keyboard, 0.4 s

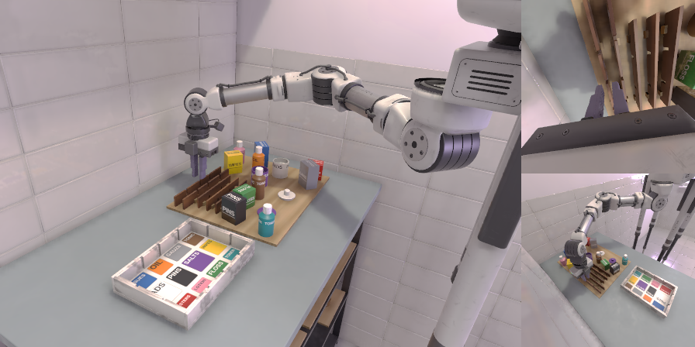R -161 493 989, 0 100 0, 89 0 -45, 16. Base. Camera 562, 2 44 90, 100 -6 0

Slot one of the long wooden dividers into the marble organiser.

> d1 f10 w5
